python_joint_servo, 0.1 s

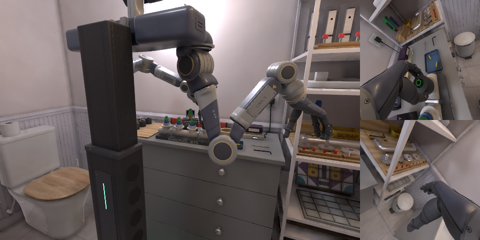R joints 103 29 -30 118 22 -105 1, 209 -566 187, 0 1 -100, 50 -87 -1, 96, tips 15 -12 123, 21 106 124, 4 106 125, -13 107 122, -28 104 102. L joints 5 96 -114 88 75 -33 35, 445 -125 127, 0 1 -100, -49 87 0, 45, tips 15 -16 125, 24 -75 126, 6 -75 125, -10 -43 56, -22 -41 51. Torso joints 681. Base. Camera -524 -485 388, 85 47 -24, 48 -88 -1
right.servo_j([1.801, 0.500, -0.519, 2.066, 0.381, -1.832, 0.019])
right.gripper.move(0.096)
right.move_thumb(0.015, -0.012, 0.123)
right.move_index(0.021, 0.106, 0.124)
right.move_middle(0.004, 0.106, 0.125)
right.move_ring(-0.013, 0.107, 0.122)
right.move_little(-0.028, 0.104, 0.102)
left.servo_j([0.091, 1.667, -1.988, 1.543, 1.301, -0.581, 0.604])
left.gripper.move(0.045)
left.move_thumb(0.015, -0.016, 0.125)
left.move_index(0.024, -0.075, 0.126)
left.move_middle(0.006, -0.075, 0.125)
left.move_ring(-0.010, -0.043, 0.056)
left.move_little(-0.022, -0.041, 0.051)
torso.move(0.681)
base.move(0.000, 0.000, 0.000)

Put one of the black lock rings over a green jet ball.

right.servo_j([1.800, 0.500, -0.519, 2.069, 0.381, -1.834, 0.021])
left.servo_j([0.134, 1.604, -1.929, 1.471, 1.617, -0.569, 0.035])
left.gripper.move(0.030)
left.move_thumb(0.016, -0.031, 0.122)
left.move_index(0.023, -0.067, 0.124)
left.move_middle(0.006, -0.068, 0.123)
left.move_ring(-0.011, -0.042, 0.057)
left.move_little(-0.021, -0.040, 0.052)
